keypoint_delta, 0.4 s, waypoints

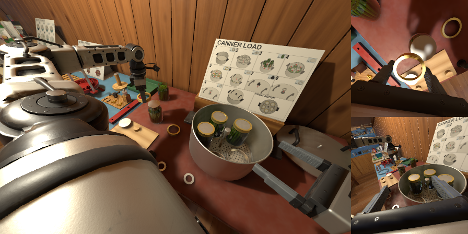R 236 266 131, -51 18 84, 85 0 52, 105. L -167 357 519, 0 100 0, 21 0 -98, 72. Base. Head 49 45. Camera 519, 0 70 71, 100 0 0

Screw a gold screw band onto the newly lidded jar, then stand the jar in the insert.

R500500500 L550509485499500509500501489 B500500500
